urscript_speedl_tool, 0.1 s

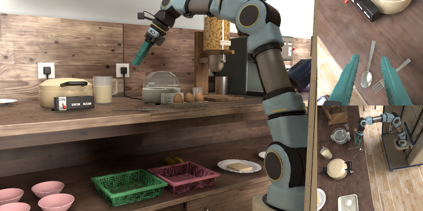R -83 -36 1181, -55 82 12, 21 0 98, 37. Camera 534, 0 11 99, 100 0 0

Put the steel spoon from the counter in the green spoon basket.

speedl(in_tool([-0.042, -0.003, 0.074, 0.00, 0.00, 0.00]), a=5)
rq_move(138)
